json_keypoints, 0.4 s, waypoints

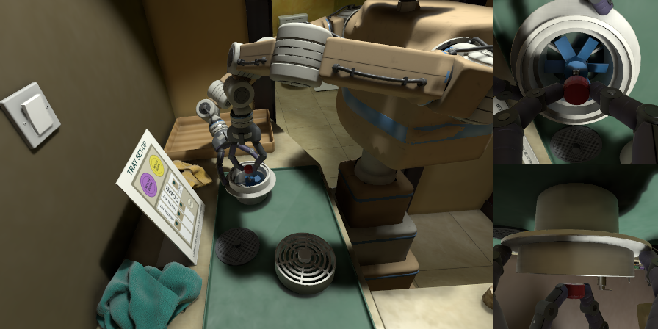R 436 12 73, -40 69 -60, -87 -50 0, 124, tips 0 -70 146, 0 70 147. L 418 45 114, 0 0 -100, -98 22 0, 20, tips 0 19 145, 0 -17 146. Base. Camera 408 677 597, 2 -80 -60, -99 5 -10
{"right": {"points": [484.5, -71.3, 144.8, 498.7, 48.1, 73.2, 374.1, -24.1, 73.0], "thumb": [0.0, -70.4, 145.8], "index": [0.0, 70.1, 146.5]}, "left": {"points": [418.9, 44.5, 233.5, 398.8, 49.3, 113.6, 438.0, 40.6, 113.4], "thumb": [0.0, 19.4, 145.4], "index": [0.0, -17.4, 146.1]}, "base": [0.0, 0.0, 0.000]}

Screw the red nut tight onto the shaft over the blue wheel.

{"right": {"points": [484.5, -71.4, 143.6, 499.2, 47.3, 71.1, 374.4, -24.0, 71.5], "thumb": [0.0, -70.4, 146.2], "index": [0.0, 70.1, 146.8]}, "left": {"points": [418.9, 42.3, 220.2, 406.8, 43.8, 100.2, 432.3, 42.4, 100.3], "thumb": [0.0, 4.6, 139.6], "index": [0.0, 4.9, 136.4]}, "base": [0.3, 0.5, 0.000]}
